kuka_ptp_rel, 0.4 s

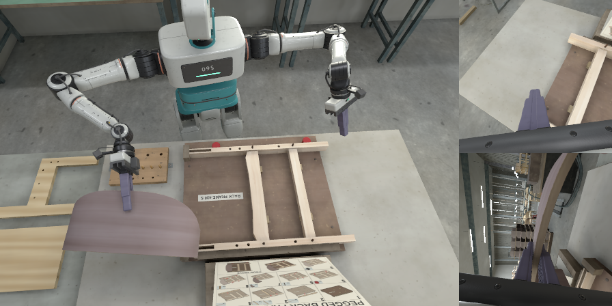R joints 117 76 -122 122 8 -44 4, 620 -350 1114, 98 -1 -17, -17 5 -98, 11. L joints 119 82 -99 110 -104 89 54, 483 476 1059, 45 22 -87, 45 -89 1, 0. Torso joints 344. Base. Camera 924 -89 1911, -47 11 -88, 23 97 0

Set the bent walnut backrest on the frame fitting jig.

R: PTP_REL {A1 2.33, A2 4.63, A3 -1.01, A4 -1.44, A5 6.93, A6 22.59, A7 -11.73}
R: GRIP(0.0)
L: GRIP(0.3)
